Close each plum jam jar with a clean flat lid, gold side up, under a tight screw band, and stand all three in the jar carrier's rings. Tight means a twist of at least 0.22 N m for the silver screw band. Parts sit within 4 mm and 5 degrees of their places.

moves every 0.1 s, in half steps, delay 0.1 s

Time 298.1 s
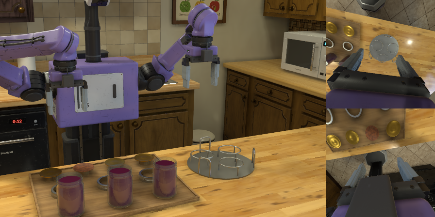C517 R423591543500600500408500460094e342551560 L528575566500600500592500540094e534535649

hold
R500496500 L500496500
R500484500e500484500 L500484500e500484500
R500468500e500468500 L500468500e500468500
R500450500e500452500 L500450500e500452500
R500438502e500444502 L498438502e496444499
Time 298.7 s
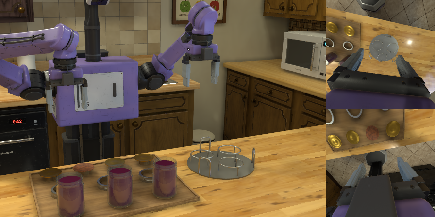C517 R423589543500600500408500460094e342549560 L528572566500600500592500540094e534533649

R500436500e502442502 L498436502e496444499
R500442500e500446502 L500442500e498446500
R500450500e500448500 L500448500e500448500
R500450500e500448500 L502450500e500448500
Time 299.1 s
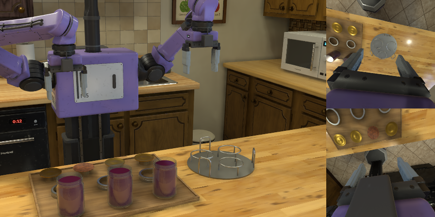C517 R423578543500600500408500460094e343539561 L528562567500600500592500540094e533524649

R500448500e500448500 L500448500e500448500
R498448500e500450500 L500450500e500448500
R498450500e500450500 L500450500e500450500
R500454500e498452498 L500454500e502452500
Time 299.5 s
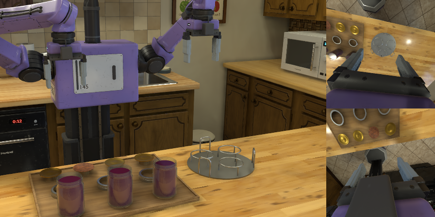C517 R423569543500600500408500460094e343530561 L528553566500600500592500540094e533515649

R500464500e498456498 L500462500e506456501
R500478500 L500478500e506470501
R500492500
hold
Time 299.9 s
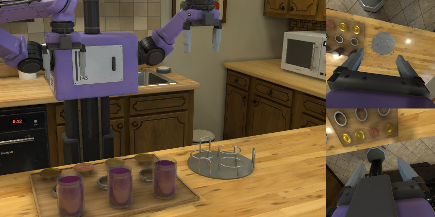C517 R423563543500600500408500460094e342523560 L528546566500600500592500540094e534507649

hold
hold
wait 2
B500500506
B501500516
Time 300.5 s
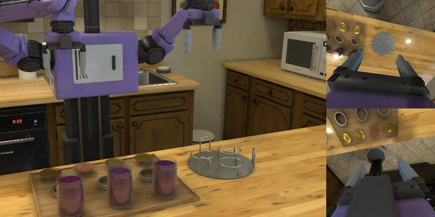C517 R423563543500600500408500460094e342522560 L528546566500600500592500540094e534507649

B502500530
R504500501 L504500501 B504500543
L505502503 B504500555
L505500503 B505500565
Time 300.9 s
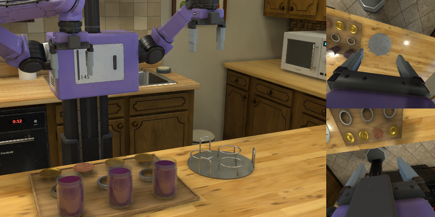C517 R431563543500600500411500454094e350523554 L534546574500600500589500546094e534507656

L503500504 B505500572
R500498502 L501498504 B506500578
R500498502 B506500582
B506500583
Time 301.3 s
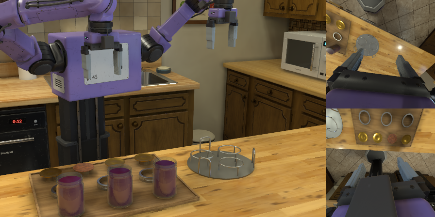C517 R454563545500600500422500438094e372522540 L550546596500600500578500562094e533507676

R502500502 B506500582
B506500579
B506500574
B505500566
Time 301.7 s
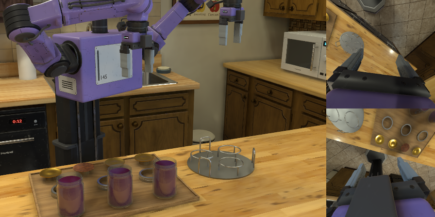C517 R480563553500600500438500421094e401522530 L562546624500600500562500579094e527507699

B504500556
B504500545
R496498499 L498498498 B503500533
B502500519
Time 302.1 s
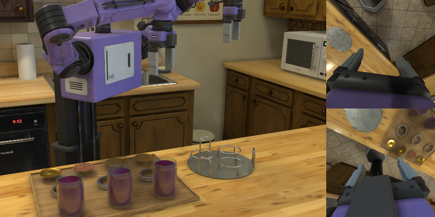C517 R497563563500600500452500412094e423522527 L566546646500600500548500588094e519507714

R497500496 L499500496
R495500497 L497500494
hold
R498500498
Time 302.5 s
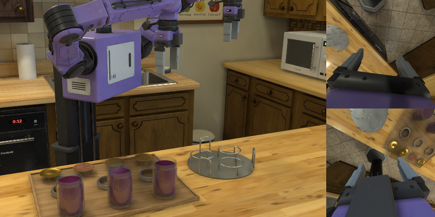C517 R501562565500600500455500411094e428522526 L566546651500600500545500589094e518507717

hold
hold
R493518493500500500490
R481542483
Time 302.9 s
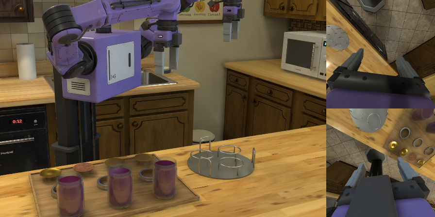C517 R500563565500600500455500411094e427522526 L566546650500600500545500589094e518507717

R467586471500502500500
R459622462
R454648459500504500500
R454656457
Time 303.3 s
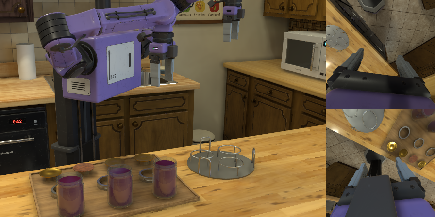C517 R496575561500600500454500411084e422529522 L566546650500600500545500589094e518507717

R452656458
R452654459500502500500
R455650461
R460642466500504500500
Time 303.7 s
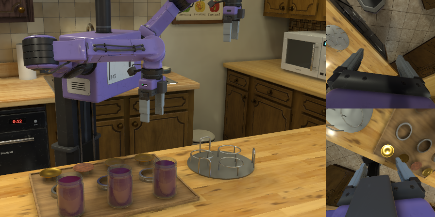C517 R488602553500600500453500412084e412542517 L566546650500600500545500589094e518507717

R472614476
R483580487
R493544495
R498520498
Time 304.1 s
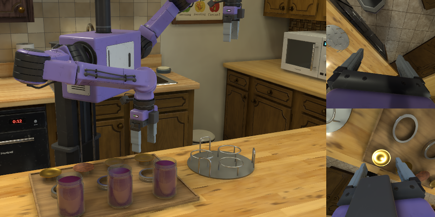C517 R482623548500600501452500413084e407550516 L566546650500600500545500589094e518507717

hold
hold
hold
R502514500
R502528502
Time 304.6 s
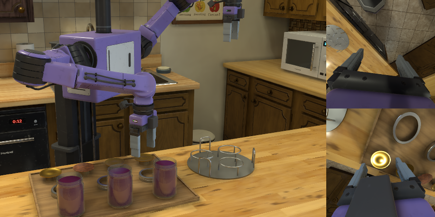C517 R482626548500600500452500413084e407551516 L566546650500600500545500589094e518507717

R502536502
R500532500
R500520500e500512498
hold
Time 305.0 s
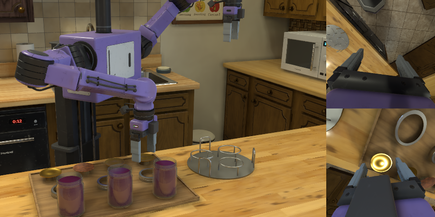C517 R482631548500600500451500413084e409552516 L566546650500600500545500589094e518507717

hold
hold
hold
R500500500500500500477
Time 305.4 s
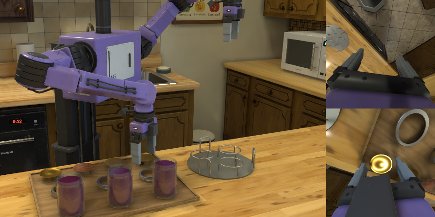C517 R482632548500600500452500413084e409553516 L566546650500600500545500589094e518507717

hold
hold
hold
R500496498500502500500
R504482485500510500496
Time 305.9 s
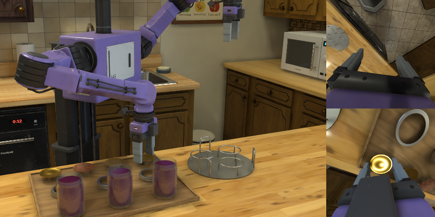C517 R482632548500600500452500413064e409553516 L566546650500600500545500589094e518507717

R512462465500520500500
R522440429500534500500
R533424397500542500500
R539416375500548500500
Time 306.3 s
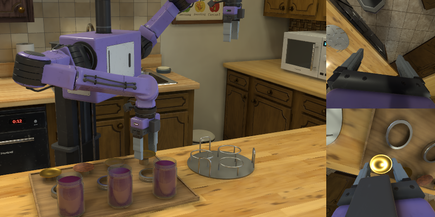C517 R485625541500600500440500420063e407552516 L566546650500600500545500589094e518507717

R542412367498550500500
R542414367498550500500
R544414367498550500500
R541422373498548500500
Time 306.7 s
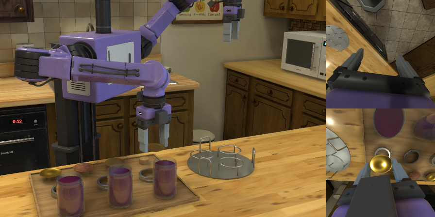C517 R492610518500600501419501441063e407549516 L566546650500600500545500589094e518507717

R537434384498548500500
R529458412498540500500
R520482440498532500500
R511500468498520500500
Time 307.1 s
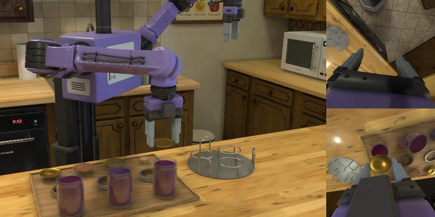C517 R498600499500600501406500465063e415543517 L566546650500600500545500589094e518507717

hold
hold
hold
R500518500
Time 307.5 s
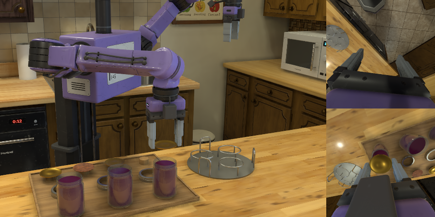C517 R499600497500600500404500471063e417543517 L566546650500600500545500589094e518507717

R500536500
R500554500
R502556500
R500548500
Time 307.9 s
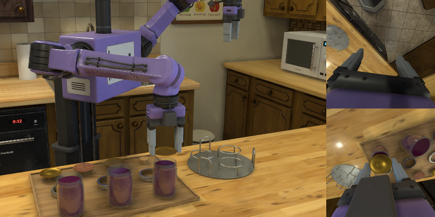C517 R499606497500600500404500471063e418544517 L566546650500600500545500589094e518507717

R500532500
R500516500
R500506500
hold
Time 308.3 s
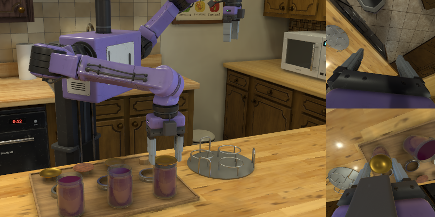C517 R499612496500600500404500471063e418546516 L566546650500600500545500589094e518507717

hold
hold
R500500500500500500500
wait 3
R500500500500500500524
hold
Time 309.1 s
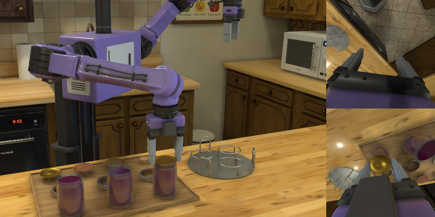C517 R499612496501600500404501471063e418547516 L566546650500600500545500589094e518507717

hold
hold
R498492502
R496472511500498502500
R487458533
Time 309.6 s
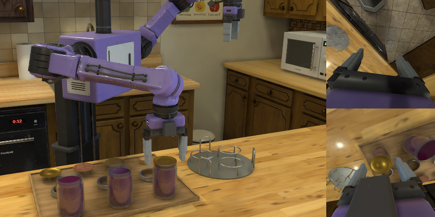C517 R499612496501600500404501471087e418546516 L566546650500600500545500589094e518507717

R469458576
R452480612
R443516630
R451556614
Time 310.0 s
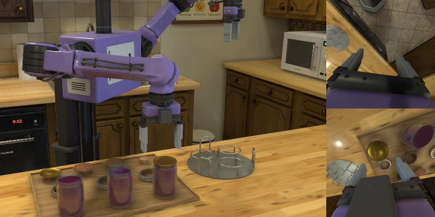C517 R495605507500600500405500470087e411546517 L566546650500600500545500589094e518507717

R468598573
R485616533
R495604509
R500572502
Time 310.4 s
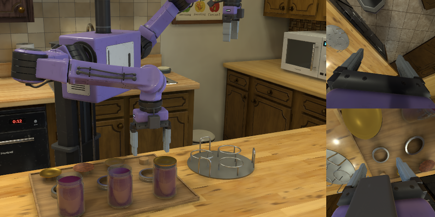C517 R488619522500600500405500470087e406550516 L566546650500600500545500589094e518507717

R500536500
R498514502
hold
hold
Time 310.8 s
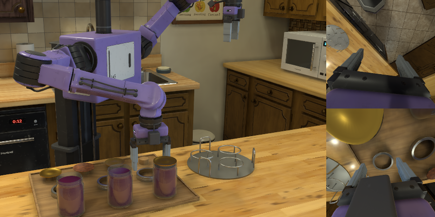C517 R488628522500600500405500470087e407552516 L566546650500600500545500589094e518507717

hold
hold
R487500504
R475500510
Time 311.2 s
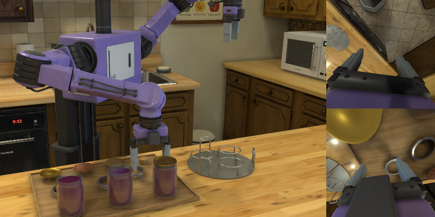C517 R488628522500600500405500470087e407552516 L566546650500600500545500589094e518507717

R473500511
R483500507
hold
hold
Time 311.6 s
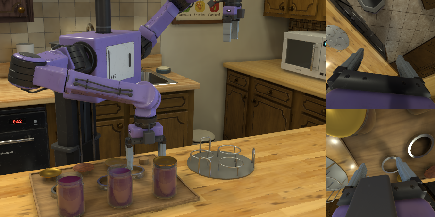C517 R484628523500600500405500470087e403553516 L566546650500600500545500589094e518507717

hold
R481500509
R460500517
R447500521
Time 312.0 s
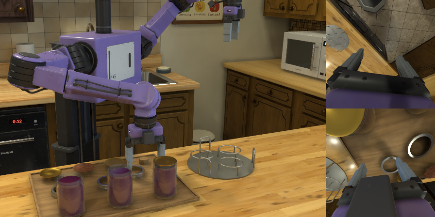C517 R484628524500600500405500470087e402554517 L566546650500600500545500589094e518507717

R450500519
R468500512
R483500507
hold
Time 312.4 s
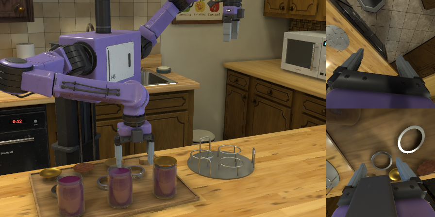C517 R475628527500600500405500470087e393558519 L566546650500600500545500589094e518507717

hold
hold
hold
R500518500
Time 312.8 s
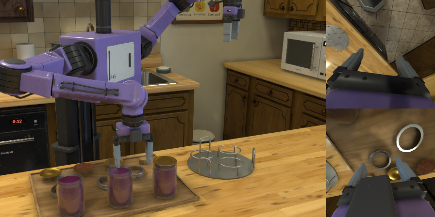C517 R475628527500600500405500470087e393558519 L566546650500600500545500589094e518507717

R502536500
R502546500
R502540498
R500526500
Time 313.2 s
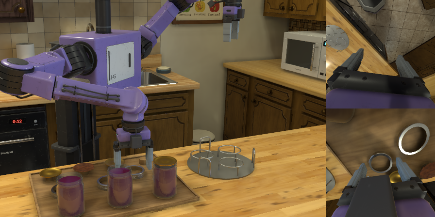C517 R475635527499600500405500470087e395558518 L566546650500600500545500589094e518507717

R500512500
hold
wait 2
R500500500500500500468
hold
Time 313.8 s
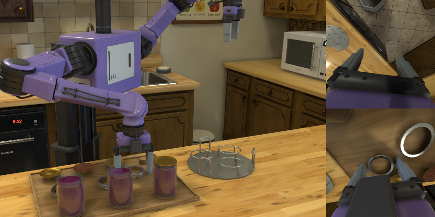C517 R475636527500600500405500470087e395558518 L566546650500600500545500589094e518507717

hold
hold
hold
hold
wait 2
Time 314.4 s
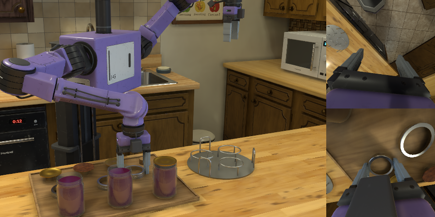C517 R475636527500600500405500470069e395558518 L566546650500600500545500589094e518507717

R500496500
R500476500
R504450497
R512410486
R524382472500498500500
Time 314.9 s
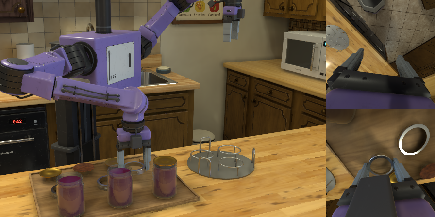C517 R475631527500600500405500470069e394558518 L566546650500600500545500589094e518507717

R536366451
R550370437
R566402413500498502500e567452488
R582440397
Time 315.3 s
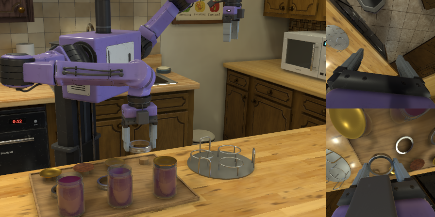C517 R482609518500600500405500469069e396553518 L566546650500600500545500589094e518507717

R583476392498496500500
R578494401
R556508425
R535514453
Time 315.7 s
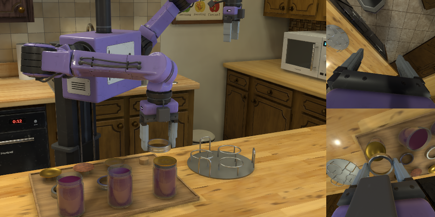C517 R496604501499600501405499467069e412546516 L566546650500600500545500589094e518507717

R514514477
R505510491
hold
hold
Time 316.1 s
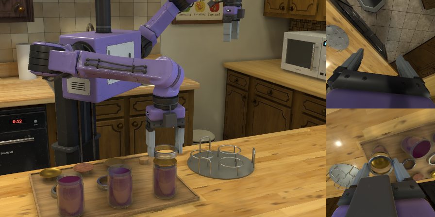C517 R499606496500600500405500467069e417545517 L566546650500600500545500589094e518507717

hold
R500512502
R498520502
R498528502
R500526502
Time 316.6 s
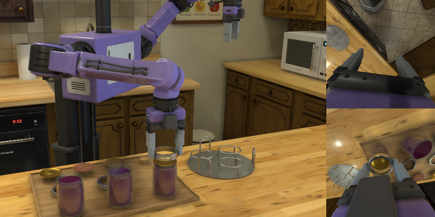C517 R499608497500600500405500467069e418546516 L566546650500600500545500589094e518507717

R500522502
R500520502
R500516500
R500514500
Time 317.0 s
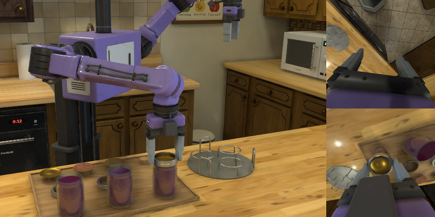C517 R499612497500600500405500467069e418547516 L566546650500600500545500589094e518507717

hold
hold
hold
hold
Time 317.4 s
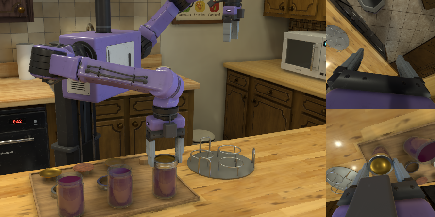C517 R499613497500600499405500467069e418547516 L566546650500600500545500589094e518507717

R500506500502528500500 L498506488495492509500
R500506500502560500500 L494514475489482518500
R500506500502598500500 L488528451483470529500
R500506500500622500500 L484540432478464536500
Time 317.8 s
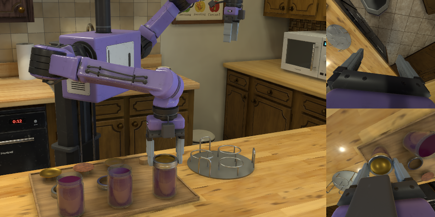C517 R499613497500600500400500495069e418547516 L565548647492600494537508593094e519507715

R500506500500636500500 L479550414477460541500
R500506500500642500500 L479554404475460543500e537532469
R498506500502644500500 L478556398475460543500e538538471
R498506500502644500500 L480554398473458543500e538540475
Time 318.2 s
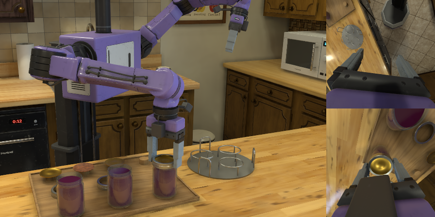C517 R499613497500600500422500562069e418548516 L562556633473594479513525596094e523510710

R498506500500644500500 L480554398473458543500e535540478
R498506500500644500500 L482552398473458543500e533540482
R498506500500644500500 L482552398475458543500e533544482
R500506500500644500500 L484552397475458543500
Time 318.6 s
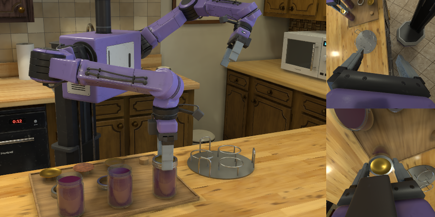C517 R499613497500600500496500600069e418550516 L558565616459580457482539590094e529517706

R498506500500644500500 L485552399475458543500
R498506500500644500500 L487552399473458541500
R498506500500644500500 L487550399473456541500
R498506500502644500500e500514498 L489550400473456541500
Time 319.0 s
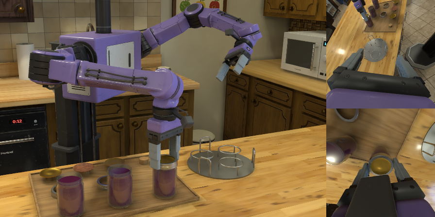C517 R499614497500600500580500560069e417551516 L556575596454558433447542573094e536527701

R498506500502644500500 L489550400473456543500
R500506500502644500500 L491550400473458543500
R500506502502644500500 L491552400475458543500
R500506502502644500500 L491552402475458543500
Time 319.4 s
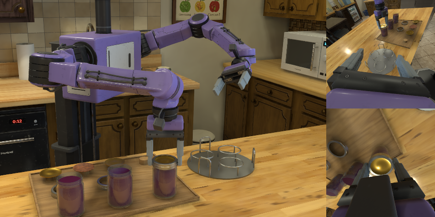C517 R499614497500600500599500490069e417552516 L554583581459538417424536554094e539535699

R500506500502644500500 L494548406475456543500
R500506500502642500500 L495546414473456541500
R500506500500644500500 L497538425475456541500
R500506500500640500500e498518498 L502532439475458541500
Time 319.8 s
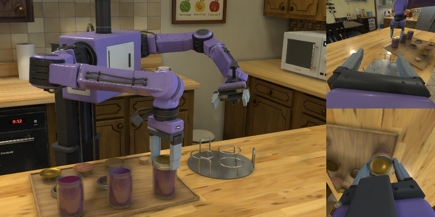C517 R499614497500600500557500418069e417553516 L553591565475516405406520528094e543552693

R500506500500620500500 L505520457480464536500
R500506500500592500500 L506514475482472527500
R500506500500556500500 L504506489489482516500
hold
